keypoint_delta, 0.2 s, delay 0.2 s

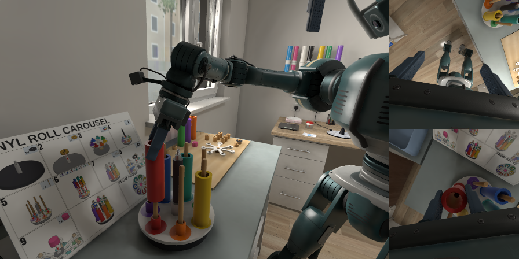R -89 177 422, -37 92 -10, -25 0 97, 42. L 210 -77 311, 0 100 0, -32 0 95, 110. Base. Camera 426, 1 29 96, 100 -4 0

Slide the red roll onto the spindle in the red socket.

R500567500499500504501500495 L500500500 B500500500
